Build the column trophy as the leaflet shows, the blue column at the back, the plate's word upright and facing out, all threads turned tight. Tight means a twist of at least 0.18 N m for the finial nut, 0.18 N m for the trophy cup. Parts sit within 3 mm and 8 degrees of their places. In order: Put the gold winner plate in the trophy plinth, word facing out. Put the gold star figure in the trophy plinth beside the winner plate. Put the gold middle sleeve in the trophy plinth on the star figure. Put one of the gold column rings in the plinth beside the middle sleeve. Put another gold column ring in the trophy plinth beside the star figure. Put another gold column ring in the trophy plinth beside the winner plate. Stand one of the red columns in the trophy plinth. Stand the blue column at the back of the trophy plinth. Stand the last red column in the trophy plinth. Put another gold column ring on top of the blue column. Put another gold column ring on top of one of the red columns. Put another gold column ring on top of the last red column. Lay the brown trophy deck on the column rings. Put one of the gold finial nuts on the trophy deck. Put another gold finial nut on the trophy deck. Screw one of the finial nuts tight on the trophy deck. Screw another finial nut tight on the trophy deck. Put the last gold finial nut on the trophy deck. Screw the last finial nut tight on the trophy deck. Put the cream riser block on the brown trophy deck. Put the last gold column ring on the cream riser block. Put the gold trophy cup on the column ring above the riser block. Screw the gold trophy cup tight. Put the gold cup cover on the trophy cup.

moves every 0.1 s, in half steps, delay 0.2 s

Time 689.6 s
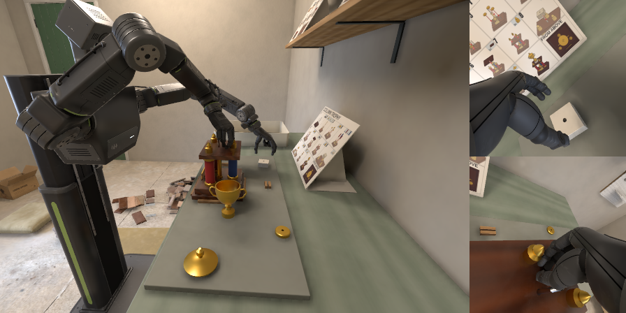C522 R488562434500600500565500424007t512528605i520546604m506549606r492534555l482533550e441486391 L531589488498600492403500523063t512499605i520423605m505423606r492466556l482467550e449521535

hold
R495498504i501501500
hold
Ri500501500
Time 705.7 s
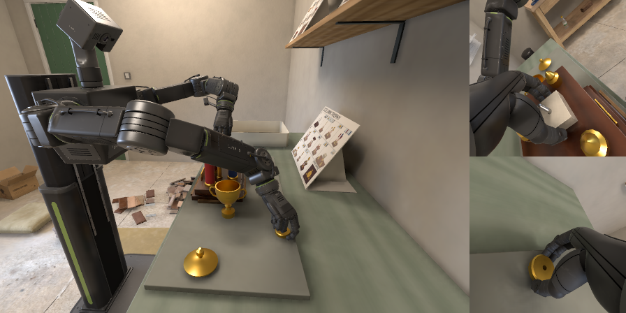C522 R529603372500600500566500425036t513515604i520564605m505563605r492534553l482533548e452527357 L482561436494600500507500600048t513492605i520432605m505432606r492465547l482465543e454517525

Rr500500498l500500498 Lt500502500r499501505l500502504
R498496501 L498498499r499501504l500501503
R496486501t500513498r500500498l500500498 L498488499501498498500l501501505
R493470504 L498474501501496498500m500500499r500500502
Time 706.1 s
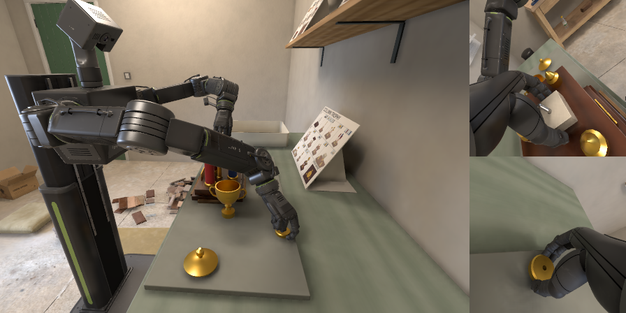C522 R529603372500600500566500425036t513515604i520563605m505563605r492534550l482534545e452527357 L482561436494600500507500600058t513496605i520426605m505426606r492466551l482466545e454517525

R483442515 L504454507499488498500l501501502e491472505
R471418529t501513498i500493499m500494499r499501499l500501499 L511440516499480498500r500500502l500500501
R457396547 L522438533499472498500r500500502l500500501
R446384561 L531444554499466496500
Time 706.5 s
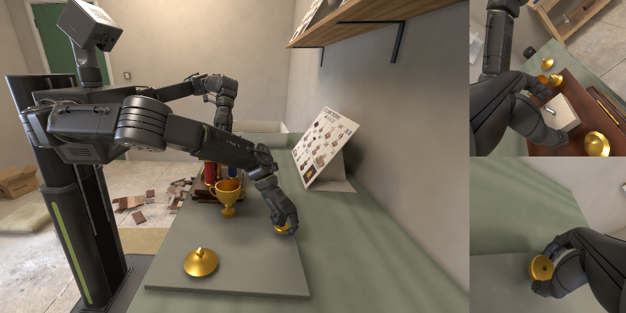C522 R528597374500600500566500425036t512515604i520563605m505563605r492534548l482534544e451523356 L483555437495600500502500600058t513496605i520426605m505426605r492466554l482467549e453514526

R441380570r500501499e480408510 L539460581501460496500
R436380576e477390529 L539474603501456496500
R431384581r500501499e473382545 L535488619501452496500
R428388586t502512498e469380559 L529500627501450496500
